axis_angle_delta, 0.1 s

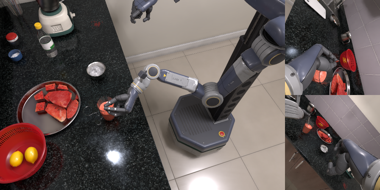R 469 -200 254, 34 3 -94, 88 34 33, 29, tips 16 16 107, 16 77 108, 6 43 74, -10 40 66, -21 39 59. L 712 159 170, 98 -14 -12, -8 -91 40, 0, tips 15 -39 124, 25 -50 126, 6 -52 125, -10 -43 56, -22 -42 51. Camera 693 612 954, -15 -51 -85, -96 29 -1

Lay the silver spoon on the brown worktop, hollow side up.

right position: 0.0 0.0 0.0; gripper: 3.0; thumb: 0.0 0.0 0.0; index: 0.0 0.0 0.0; middle: 0.0 0.0 0.0; ring: 0.0 0.0 0.0; little: 0.0 0.0 0.0
left position: 0.0 -0.8 1.5; rotation: 1.00 0.01 0.00 4.6; thumb: 0.2 -1.8 -0.8; index: -0.4 1.1 -0.5; middle: -0.1 0.8 -0.4; ring: 0.0 0.1 0.0; little: 0.0 0.0 0.0
